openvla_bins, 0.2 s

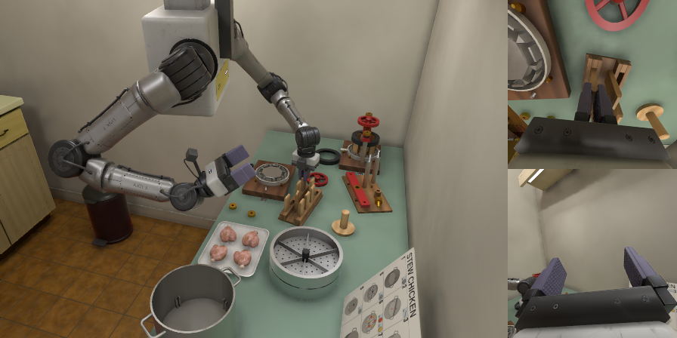R -22 -19 954, 85 -52 -11, 17 46 -87, 94. L 199 27 1511, 0 84 54, 86 28 -42, 8. Base. Camera 1757, 0 -84 -54

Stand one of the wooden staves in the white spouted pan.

128 128 128 128 128 128 255 128 121 124 128 128 128 0 128 128 128
